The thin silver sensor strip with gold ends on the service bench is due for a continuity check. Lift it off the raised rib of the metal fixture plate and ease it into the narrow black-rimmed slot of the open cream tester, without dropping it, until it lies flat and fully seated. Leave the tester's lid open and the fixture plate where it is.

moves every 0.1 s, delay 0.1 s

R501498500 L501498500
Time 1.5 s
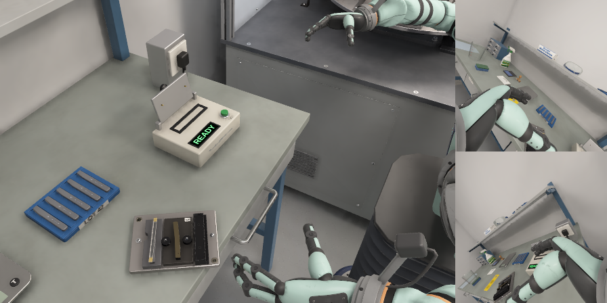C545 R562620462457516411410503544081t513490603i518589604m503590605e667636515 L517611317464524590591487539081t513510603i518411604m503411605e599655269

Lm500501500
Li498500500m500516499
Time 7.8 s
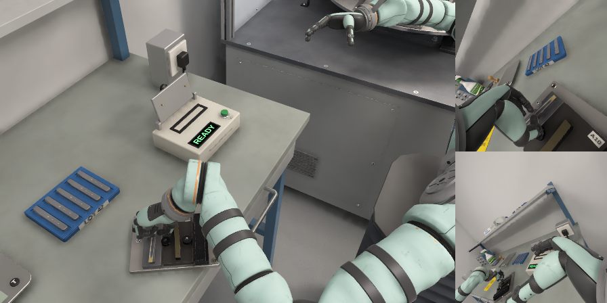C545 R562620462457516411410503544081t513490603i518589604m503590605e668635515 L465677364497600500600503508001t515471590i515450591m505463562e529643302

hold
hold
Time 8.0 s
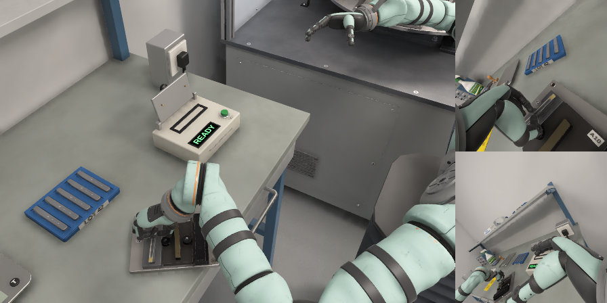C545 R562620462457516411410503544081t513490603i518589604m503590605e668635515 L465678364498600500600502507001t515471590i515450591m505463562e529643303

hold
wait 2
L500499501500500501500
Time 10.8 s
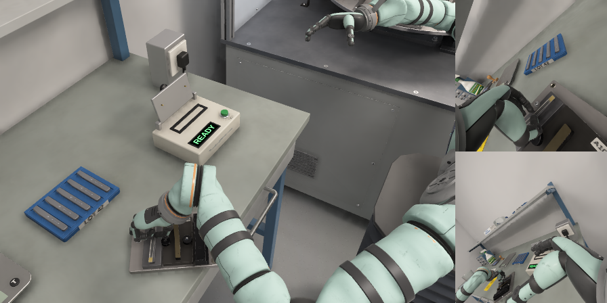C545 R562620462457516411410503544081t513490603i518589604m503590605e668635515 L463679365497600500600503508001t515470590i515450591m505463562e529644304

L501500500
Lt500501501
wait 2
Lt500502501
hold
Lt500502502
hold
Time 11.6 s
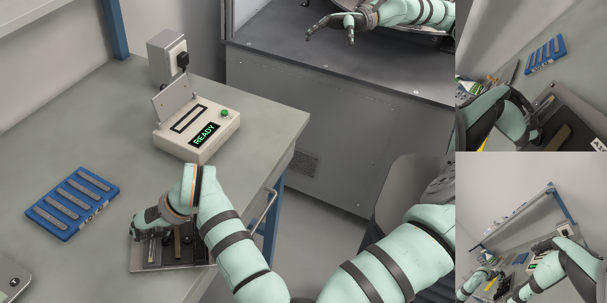C545 R562620462457516411410503544081t513490603i518589604m503590605e668635515 L463679365497600500600503508001t515470590i515450591m505463562e529644304

hold
Lt500501501
Lt500498499i500502499m500500499
Lt500497499i500503499m500500497
hold
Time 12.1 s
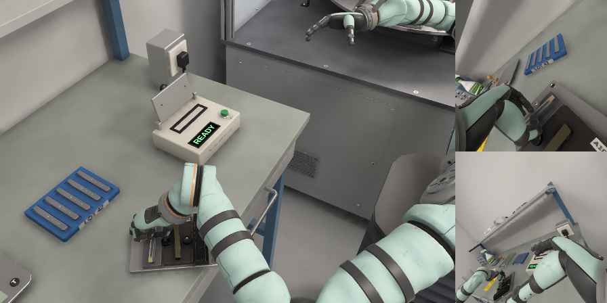C545 R562620462457516411410503544081t513490603i518589604m503590605e668635515 L463680365497600500600503508000t515469589i515452591m505463561e529644304

Li500502499m500500497
Lm500500497
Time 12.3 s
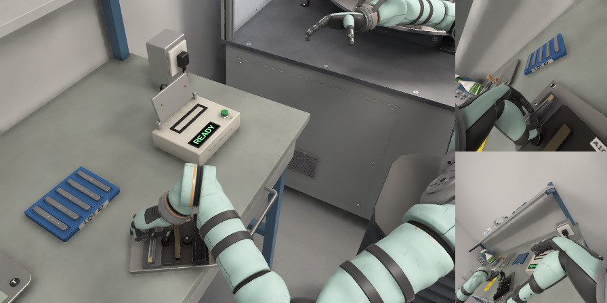C545 R562620462457516411410503544081t513490603i518589604m503590605e668635515 L463680365497600500600503508000t514469589i515452591m505463559e529644304

hold
Lm500500497
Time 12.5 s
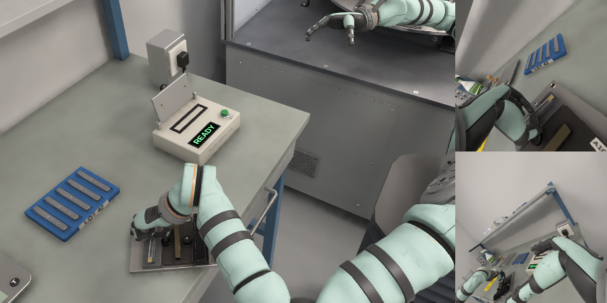C545 R562620462457516411410503544081t513490603i518589604m503590605e668635515 L463680365497600500600503508000t514469589i515452591m505463557e529644304

hold
hold
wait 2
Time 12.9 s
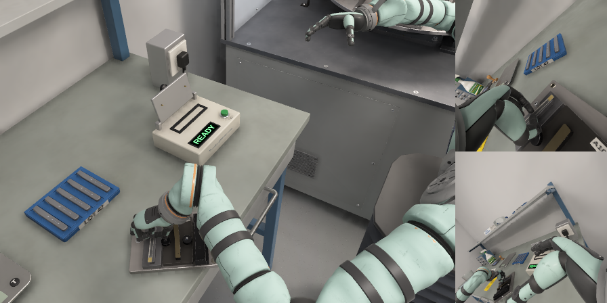C545 R562620462457516411410503544081t513490603i518589604m503590605e668635515 L463680365497600500600503508000t514469589i515452591m505463556e529644304

L501496499
L501492499
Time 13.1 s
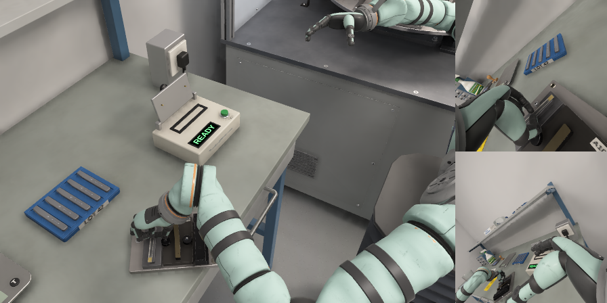C545 R562620462457516411410503544081t513490603i518589604m503590605e668635515 L464679365497600500600503508000t514469590i515452591m505463556e529644304

L501486500t500498499i500503499m500499499
L502481502
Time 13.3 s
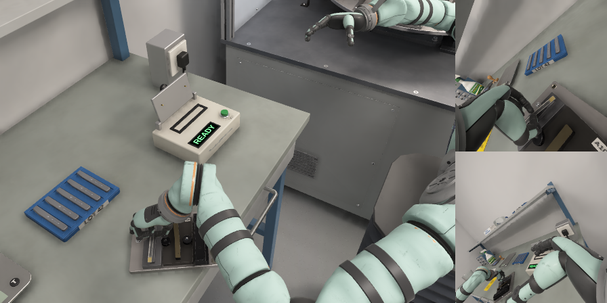C545 R562620462457516411410503544081t513490603i518589604m503590605e668635515 L463677365497600500600503508000t514469590i515452591m505463555e529643304

L503477506
L504474511500501500500t501497499
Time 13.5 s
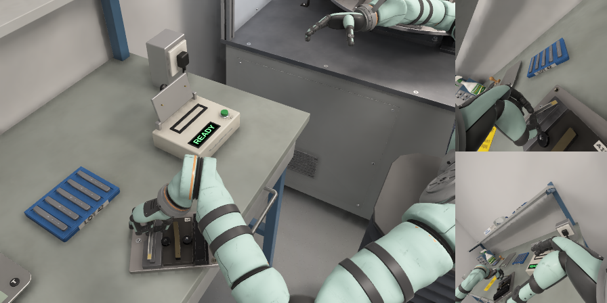C545 R562620462457516411410503544081t513490603i518589604m503590605e668635515 L464672366497600500600503508000t514469590i515452591m505462555e528641304

L506473520500503501500
L509474530500505501500
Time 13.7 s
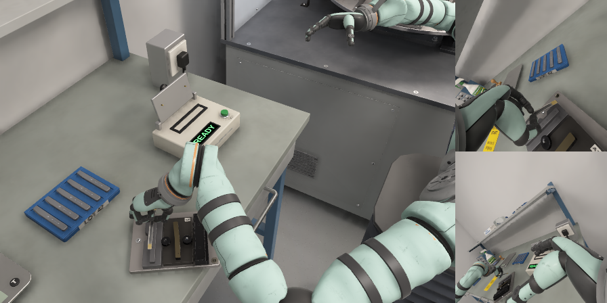C545 R562620462457516411410503544081t513490603i518589604m503590605e668635515 L465666370496600500600504506000t515469590i515452591m505462555e526639307

L511477538500508501500
L512481544500510502500
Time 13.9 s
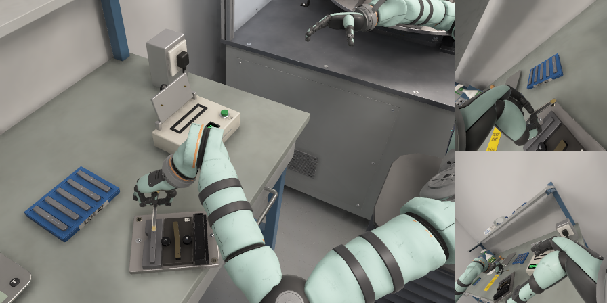C545 R562620462457516411410503544081t513490603i518589604m503590605e668635515 L467662379496600500600504500000t515469590i515452591m505462555e523638313

L513485548501512503500
L514489550501513503500
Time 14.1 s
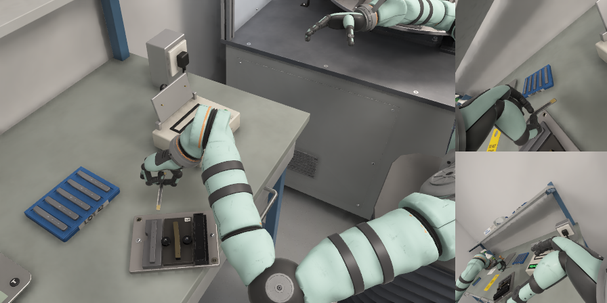C545 R562620462457516411410503544081t513490603i518589604m503590605e668635515 L470658389493600501599507492000t515469590i515452591m505462555e521639319

L513491551501514503500
L513494551501515502500
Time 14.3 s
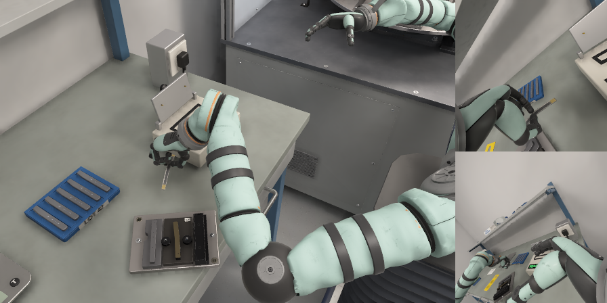C545 R562620462457516411410503544081t513490603i518589604m503590605e668635515 L472657401492600502598509481000t515469590i515452591m505462555e519639327

L513496551501515503500
L512498551502514503500
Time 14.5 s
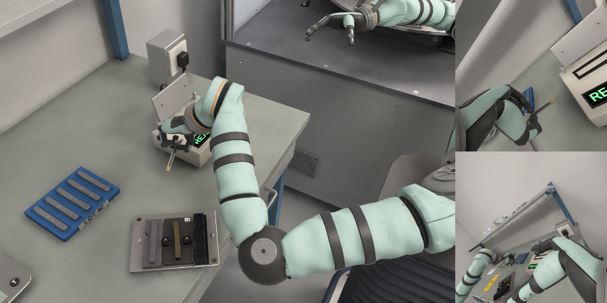C545 R562620462457516411410503544081t513490603i518589604m503590605e668635515 L475656412490599503595510470000t515469590i515452591m505462555e518640335

L511499551502513503500
L510501550501512503500
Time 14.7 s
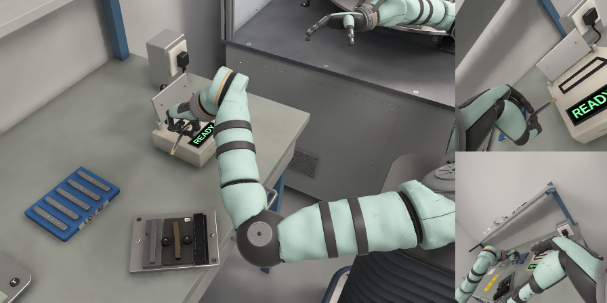C545 R562620462457516411410503544081t513490603i518589604m503590605e668635515 L477656424489599505591512461000t515469590i515452591m505462555e518640343

L509503547501510502500
L507504543502508502500
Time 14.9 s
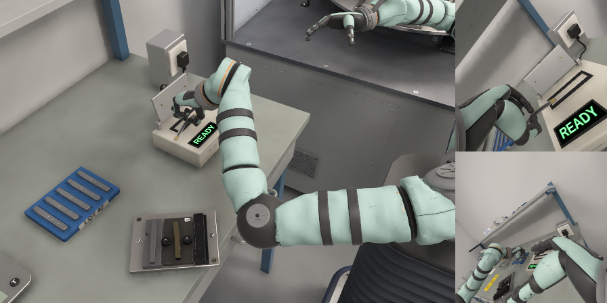C545 R562620462457516411410503544081t513490603i518589604m503590605e668635515 L479657435488599506588514454000t515469590i515452591m505462555e519640352

L505504536502505501500
L503504530501503501500
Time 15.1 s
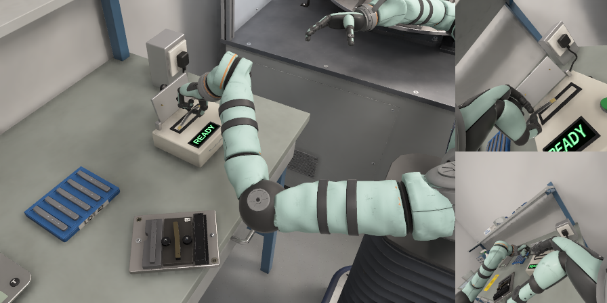C545 R562620462457516411410503544081t513490603i518589604m503590605e668635515 L481658444487599507586515451000t515469590i515452591m505462555e520640358

L501505523
L500505516
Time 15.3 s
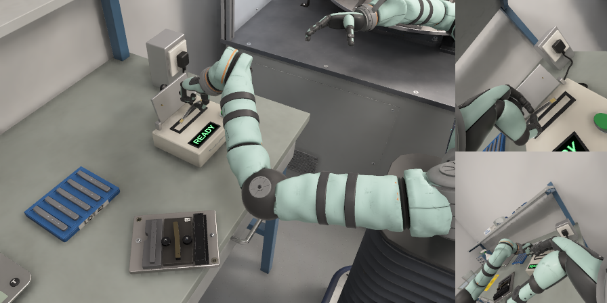C545 R562620462457516411410503544081t513490603i518589604m503590605e668635515 L481659450487599507585515449000t515469590i515452591m505462555e521639364

L499504509
L499502504
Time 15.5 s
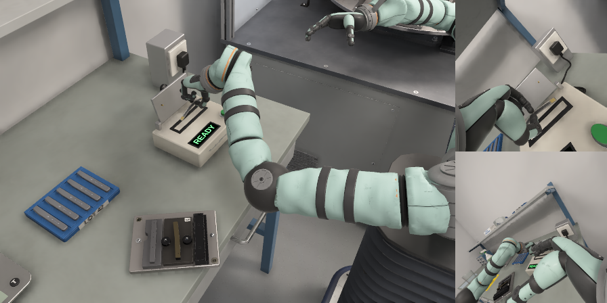C545 R562620462457516411410503544081t513490603i518589604m503590605e668635515 L481661452487599507585515449000t515469590i515452591m505462555e522639366

L499501501
hold
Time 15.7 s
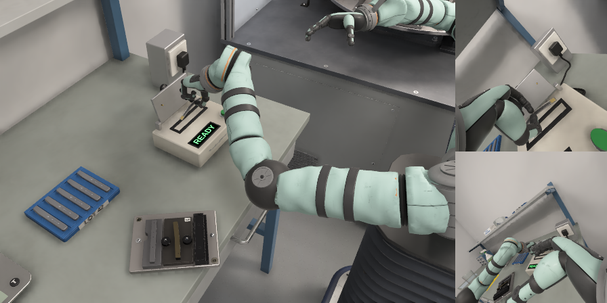C545 R562620462457516411410503544081t513490603i518589604m503590605e668635515 L480661453487599508585515450000t515469590i515452591m505462555e522639367

L500499499
hold
hold
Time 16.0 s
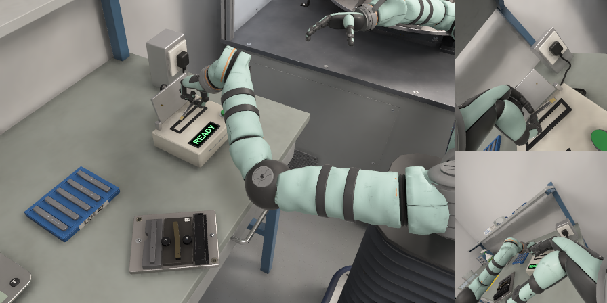C545 R562620462457516411410503544081t513490603i518589604m503590605e668635515 L480661453487599508585516450000t515469590i515452591m505462555e522639367

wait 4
L500499497
hold
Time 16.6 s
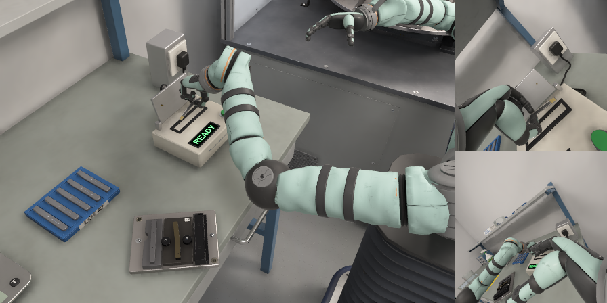C545 R562620462457516411410503544081t513490603i518589604m503590605e668635515 L480661453487599508585516450000t515469590i515452591m505462555e522639367

hold
hold
L499503499499501501500
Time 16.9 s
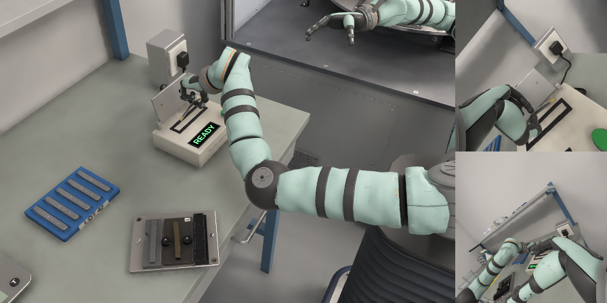C545 R562620462457516411410503544081t513490603i518589604m503590605e668635515 L480662453487599508585516450000t515469590i515452591m505462555e522640366

L497508499498503501500
L496510499498504501500
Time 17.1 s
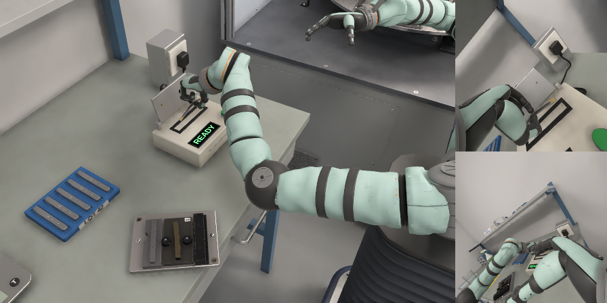C545 R562620462457516411410503544081t513490603i518589604m503590605e668635515 L479663453486599507584516448000t515469590i515452591m505462555e522640367

L497510499499504501500
L499509499
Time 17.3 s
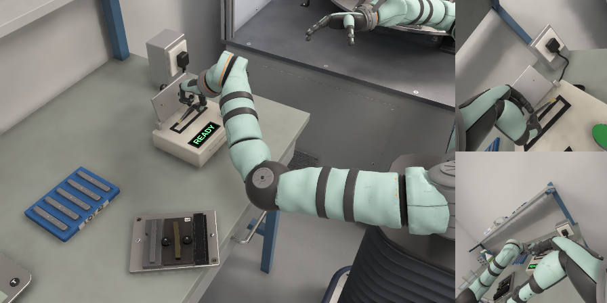C545 R562620462457516411410503544081t513490603i518589604m503590605e668635515 L478666453485599506582515446000t515469590i515452591m505462555e523641366

L500508498
L500507498
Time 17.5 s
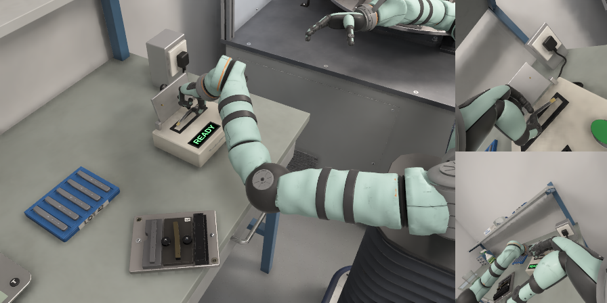C545 R562620462457516411410503544081t513490603i518589604m503590605e668635515 L478668453485599506582516445000t515469590i515452591m505462555e523642366

L500507499
L501505499
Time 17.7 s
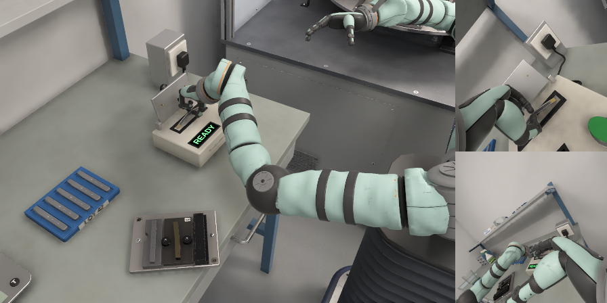C545 R562620462457516411410503544081t513490603i518589604m503590605e668635515 L478670453485599506582516445000t515469590i515452591m505462555e523643366

L501504498
L501503498t499497498
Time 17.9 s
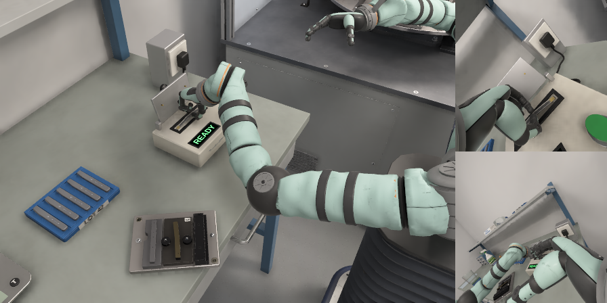C545 R562620462457516411410503544081t513490603i518589604m503590605e668635515 L478671453485599506582516445000t515469590i515452591m505462555e523643366

L501501499
L501500499
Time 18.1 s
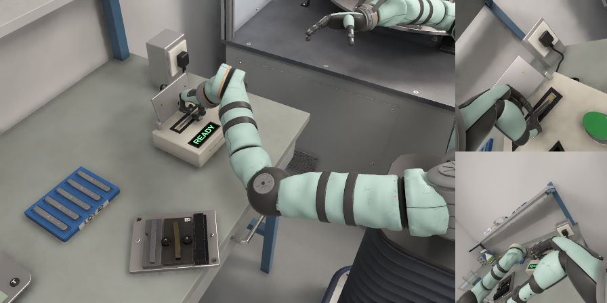C545 R562620462457516411410503544081t513490603i518589604m503590605e668635515 L478672453485599506582516445000t515469590i515452591m505462555e523644366

hold
hold
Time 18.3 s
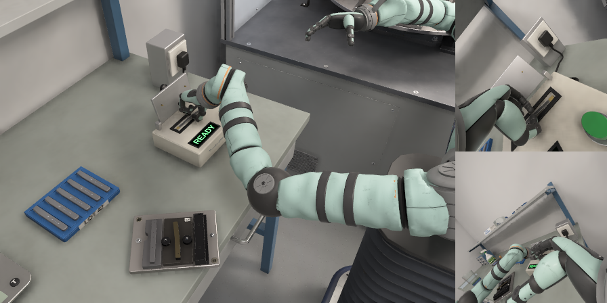C545 R562620462457516411410503544081t513490603i518589604m503590605e668635515 L478672453485599506582516445000t514469590i515452591m505462555e523644366

hold
hold
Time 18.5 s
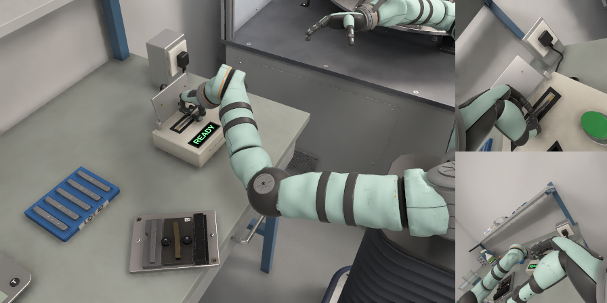C545 R562620462457516411410503544081t513490603i518589604m503590605e668635515 L478672453485599506582516445000t514469590i515452591m505462555e523644366

hold
hold
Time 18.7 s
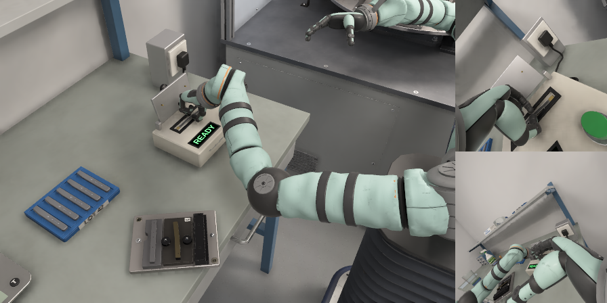C545 R562620462457516411410503544081t513490603i518589604m503590605e668635515 L478672453485599506582516445000t514469590i515452591m505462555e523644366

Lt500498499i500501499
Lt500499500i500501500
Lt500501500i500499500
Lt500502500i500498500
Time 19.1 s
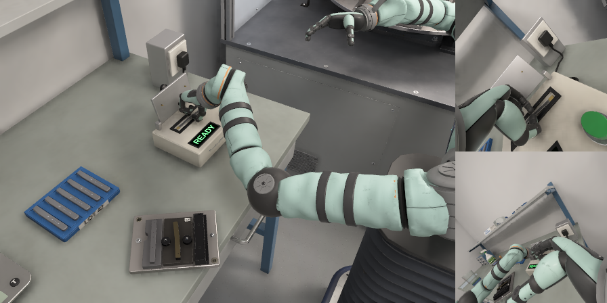C545 R562620462457516411410503544081t513490603i518589604m503590605e668635515 L478672453485599506582516445000t514469590i515452591m505462555e523644366

Lt500503500
Lt500502500
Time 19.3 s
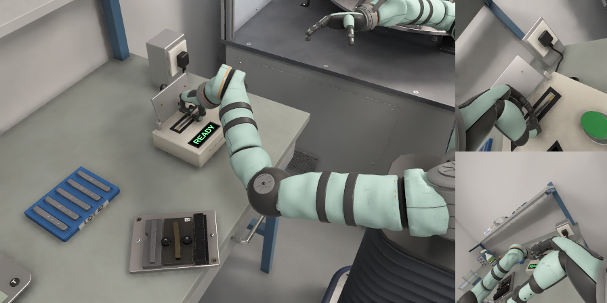C545 R562620462457516411410503544081t513490603i518589604m503590605e668635515 L478672453485599506582516445001t514470590i515451591m505462555e523644366

hold
Lt500501500
